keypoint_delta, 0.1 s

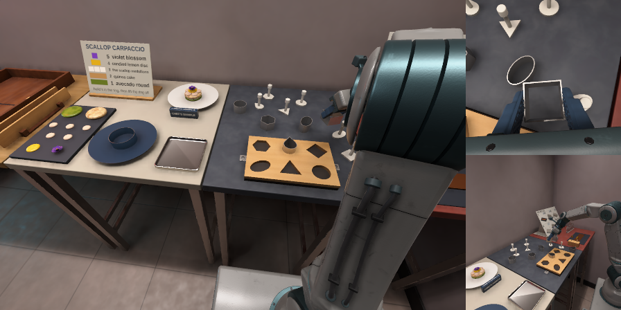R 321 384 551, -13 84 53, 97 0 24, 45. Base. Camera 486, 0 72 69, 100 0 0

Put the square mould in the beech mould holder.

R484503457490500486465501499 B500500500
